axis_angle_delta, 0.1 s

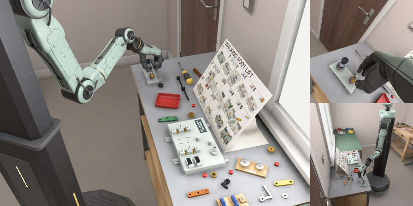R 619 -125 86, 2 -2 -100, 78 -63 3, 23, tips 19 36 148, 30 78 150, 8 77 150, -14 48 79. Base. Camera -578 -664 965, 70 31 -65, 37 -93 -5

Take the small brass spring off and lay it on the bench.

position: 0.2 0.4 -0.8; rotation: 0.85 -0.43 0.32 0.3; gripper: 2.4; thumb: 0.0 -0.2 0.0; index: 0.0 0.0 0.0; middle: -0.1 0.0 0.0; ring: 0.0 -0.1 0.0
base: 0.0 0.0 0.0
